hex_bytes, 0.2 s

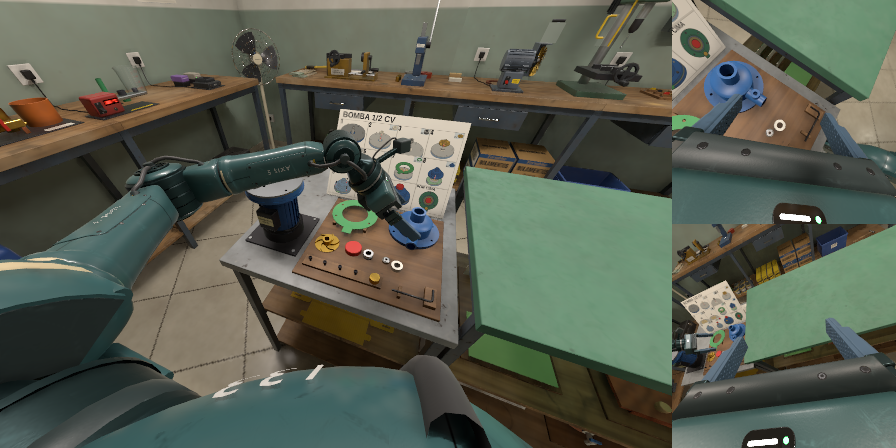R 535 14 -84, 26 50 82, 92 14 -38, 110. L 154 321 376, 69 72 1, 2 -2 -100, 110. Base. Head 20 42. Camera 498, 0 68 74, 100 0 0

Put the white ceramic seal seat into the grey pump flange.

8008008008008008000006A586D98C8187FA7FF000800800800800800
